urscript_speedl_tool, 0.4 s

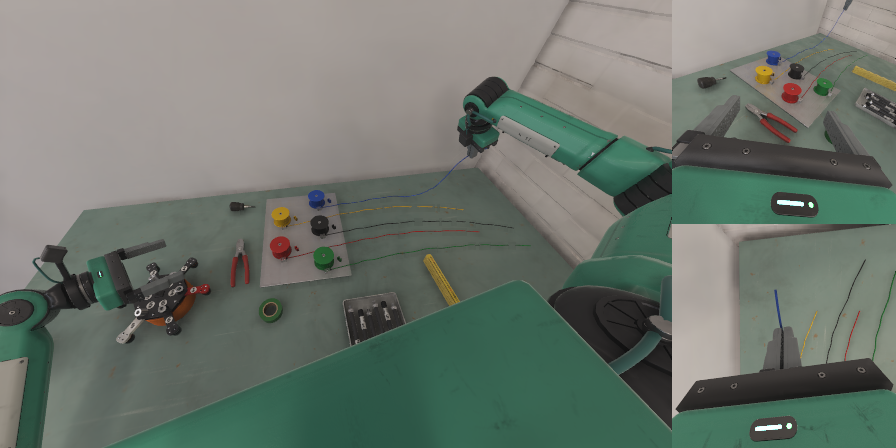R 440 411 640, 37 89 27, 35 13 -93, 1. L -389 453 269, 69 30 66, 70 -1 -72, 110. Base. Head -20 50. Camera 642, 0 77 64, 100 0 0

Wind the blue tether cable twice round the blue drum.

speedl(in_tool([-0.027, -0.127, -0.282, 0.82, -0.05, -0.68]), a=5) # right
rq_move(255) # right
speedl(in_tool([0.000, 0.000, -0.001, 0.00, 0.00, 0.00]), a=5) # left
rq_move(0) # left
set_base([0.000, 0.000, 0.000])
set_head([0.00, 0.00])
